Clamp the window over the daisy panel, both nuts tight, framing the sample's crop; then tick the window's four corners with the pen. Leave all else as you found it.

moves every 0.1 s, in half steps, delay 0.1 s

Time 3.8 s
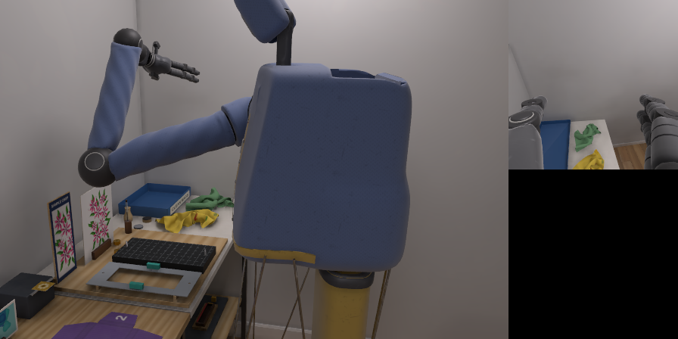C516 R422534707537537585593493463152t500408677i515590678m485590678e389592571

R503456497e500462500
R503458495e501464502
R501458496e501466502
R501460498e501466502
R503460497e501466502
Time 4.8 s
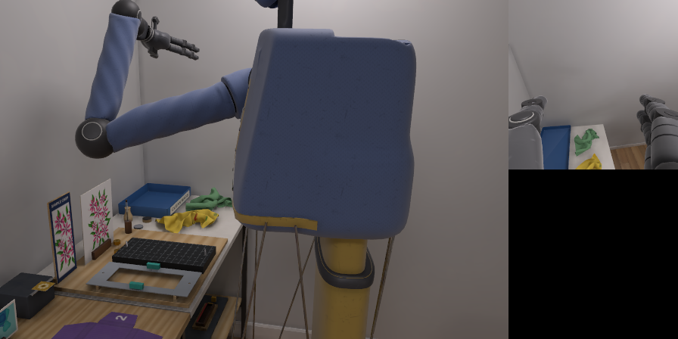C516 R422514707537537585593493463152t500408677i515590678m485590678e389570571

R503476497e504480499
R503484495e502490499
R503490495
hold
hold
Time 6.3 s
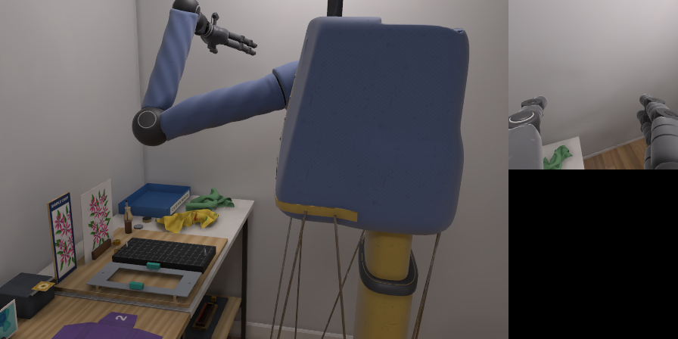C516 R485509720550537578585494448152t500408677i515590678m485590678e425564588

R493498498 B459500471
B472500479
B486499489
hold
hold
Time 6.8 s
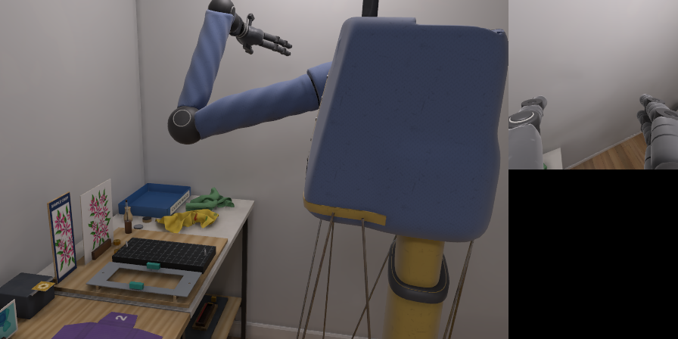C516 R514509722556537574581493442152t500408677i515590678m485590678e449565597

hold
hold
hold
hold
hold
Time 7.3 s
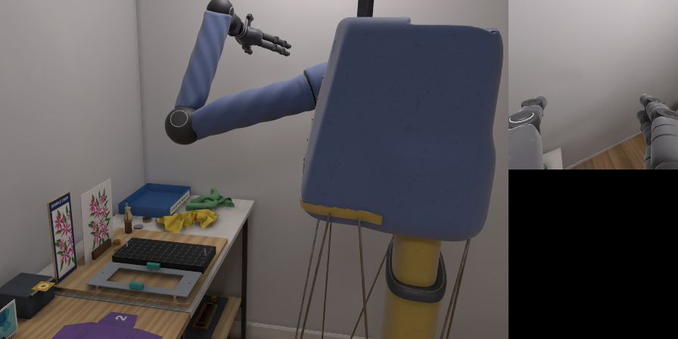C516 R514509722556537574581493442152t500408677i515590678m485590678e449564597

hold
hold
hold
hold
hold
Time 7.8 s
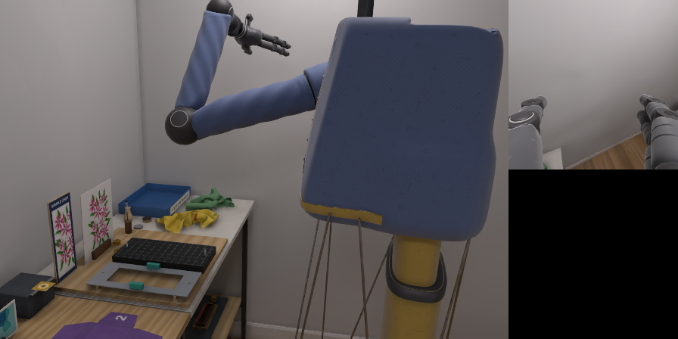C516 R513509722556537574581493442152t500408677i515590678m485590678e449564597

hold
hold
hold
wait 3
R496506509506496498500t500502500i500499500m500499500
R490516523510494497500t500510500i500490500m500490500
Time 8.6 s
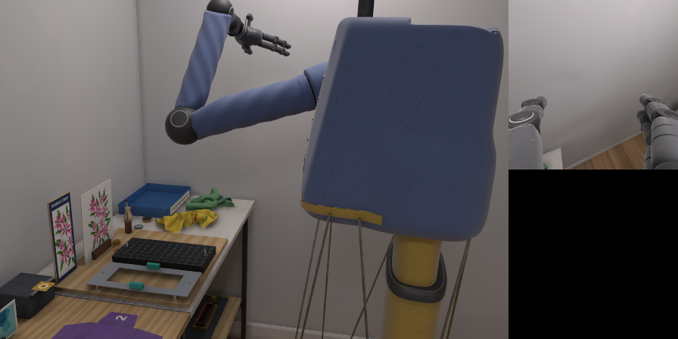C516 R513509722556537574581493442152t500408677i515590678m485590678e449564597

R485524529512492497500t500512500i500488500m500488500
R482524532514488498500t500511499i500489499m500489499
R480528532516486498500t500508499i500490499m500490499
R480530534515486496500t500506500i500489500m500489500e537582507
R478534535515484494500t500506500i500488500m500488500e551602534
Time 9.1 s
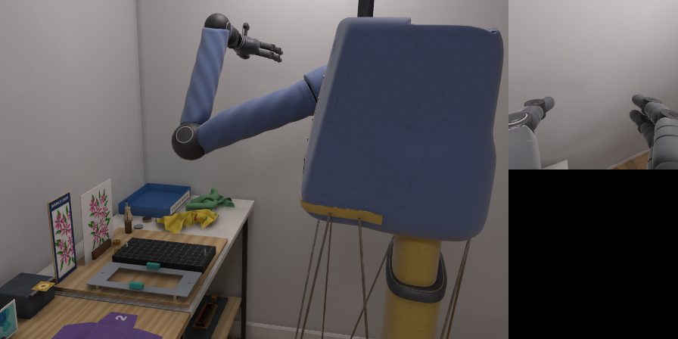C516 R508516731550527582586497449130t500423676i515575678m485575678e454579598

R474536534515482494500t500506500i500488500m500488500e559608540
R472538535515480494500t500507500i500488500m500488500e560596521
R472538533513478494500t500508500i500488500m500488500e558586509
R472540526512478492500t500508500i500488500m500488500e575596531
R471542524511478493500t500509500i500488500m500488500e583600540
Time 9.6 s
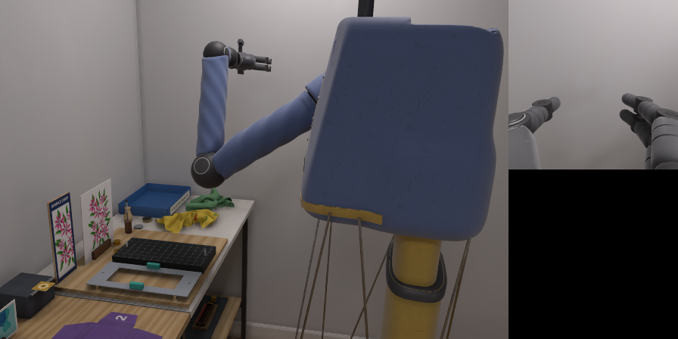C516 R500526743537513592593498463101t500433677i515557678m485557678e468604604

R470544527508476492500t500509500i500488500m500488500e577586525
R467546523508474490500t500510500i500488500m500488500
R465548518508474490500t500510500i500490500m500490500
R466548513505474488500t500510500i500495500m500495500
R466550511505474486500t500512500i500496500m500496500
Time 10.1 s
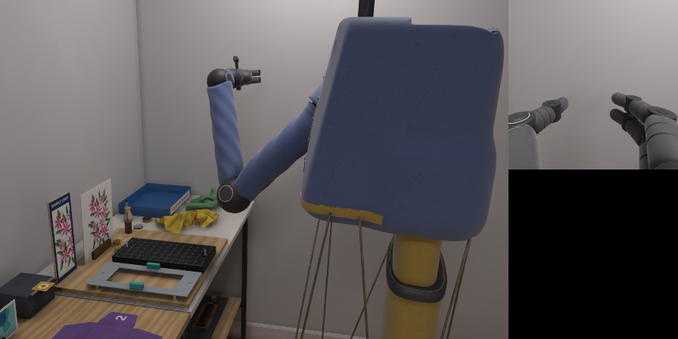C516 R490540750517504599598492484069t500447677i515539678m485539678e489627608

R466554511504474484500t500512500
R465556509504474482500t500502500i500496500m500496500
R465558508503474481500t500511498i500489498m500489498
R462560504502472479500t500504499i500498499m500498499
R459562503501472475500t500514497i500493498m500493498
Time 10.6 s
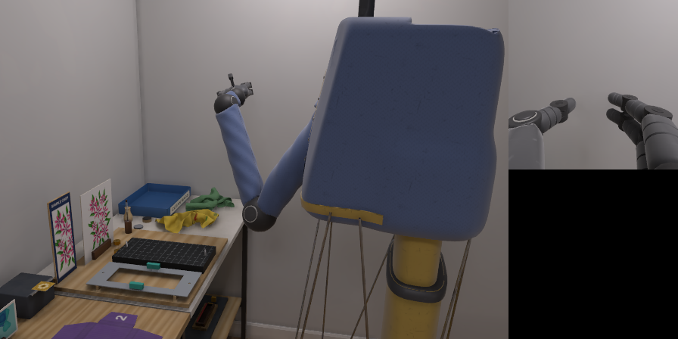C516 R479556754494500600597476506050t500460676i515533678m485533678e511643608

R459564501503472472500t500499501i500506501m500506501e602546526
R456564499504472470500e606544531
R452566499505472465500e607538535
R448566498508472462500
R443564497514470459500
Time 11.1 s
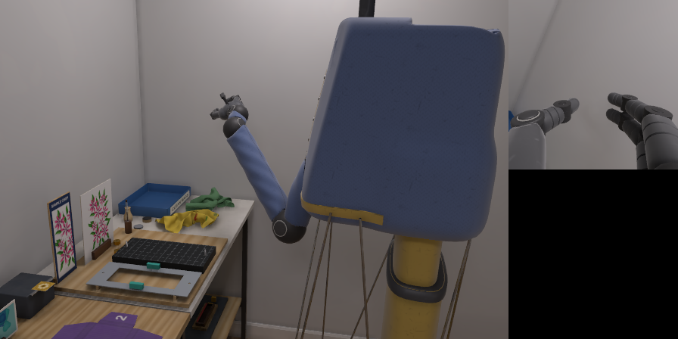C516 R466575755470504595582451528048t500464676i515535678m485535678e537655613

R437562496517470456500
R432554494521470457500
R428548493526468458500
R423542490528468459500
R422534488531470461500
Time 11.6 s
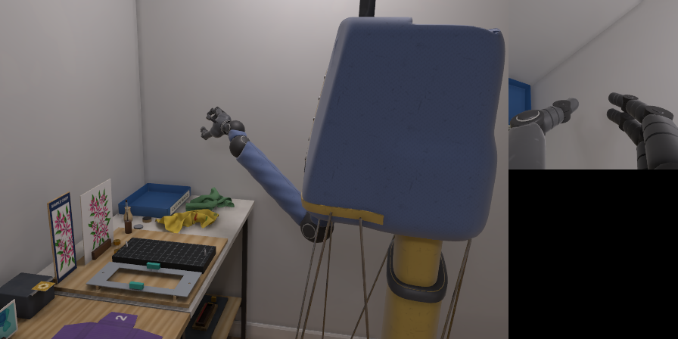C516 R448592754448505585547419534049t500464677i515535678m485535678e563659627

R421530484534468464500
R418528481536466465500
R419528476537466469500
R418526473538466471500
R418528466538464473500
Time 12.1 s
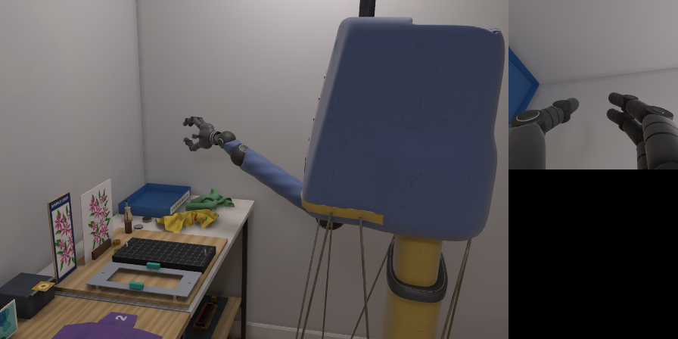C516 R426603750427502569509401513049t500464677i515535678m485535678e577654648

R419528462539462477500
R423528455542460478500e522452596
R427530452542460480500e514448596
R430532447541458483500
R434532441541456485500
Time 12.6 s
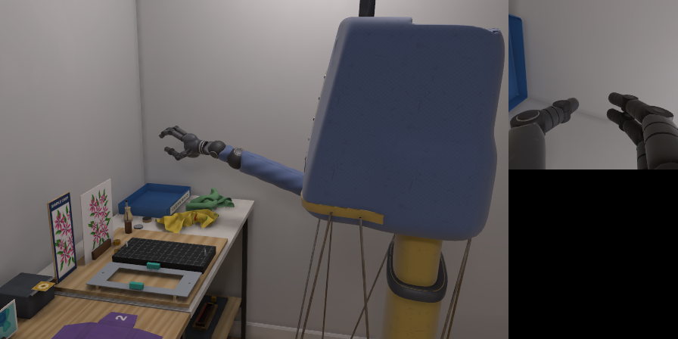C516 R404613739409500542488404474049t500464677i515535678m485535678e583644670

R444532439540456487500
R452532438539456489500
R463532440536454494500
R471528439532454497500
R480528441531456498500
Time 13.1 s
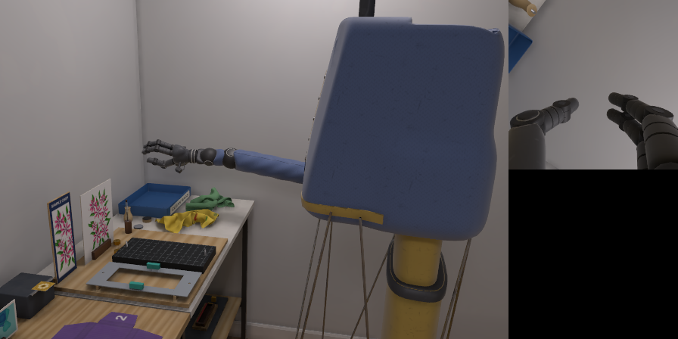C516 R389624723400501504497421439049t500464677i515535678m485535678e581631689

R487524444529458500500
R494518448526460503500
R499514451522462504500
R502512454518464505500
R503510458517466508500
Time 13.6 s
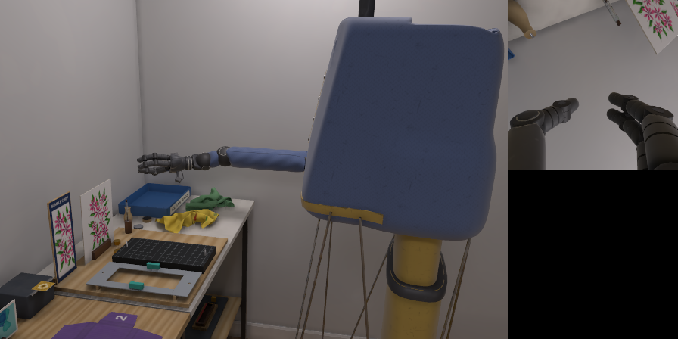C516 R386633708405503469523439424049t500464677i515535678m485535678e574618702

R504506462515468508500
R504504462513470509500
R502504462513474509500
R499502465511476509500
R497502466508478508500
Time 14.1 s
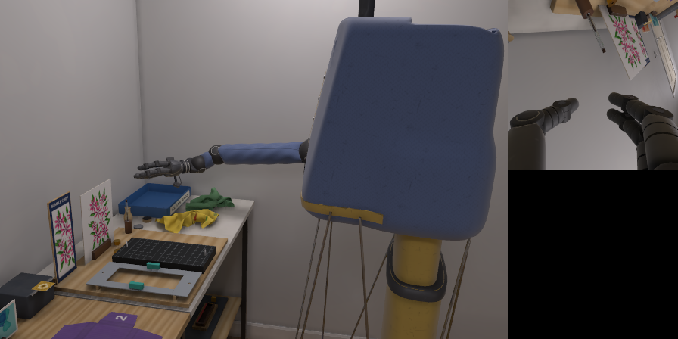C516 R387636698416502446546450426049t500464677i515535678m485535678e565610708

R494504464508480508500
R491504465511482509500
R489504466511484509500
R486504464509486510500
R486506462509486510500
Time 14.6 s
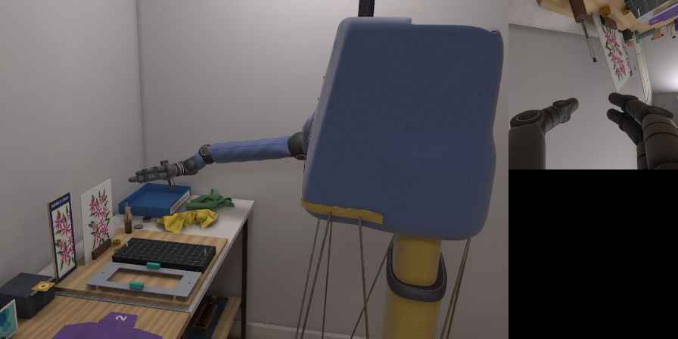C516 R385639688428500430565463433049t500464677i515535678m485535678e553603711

R483508461511488509500
R481508462511488509500
R484508463511488509500
R484508465513490509500
R484508465513490509500
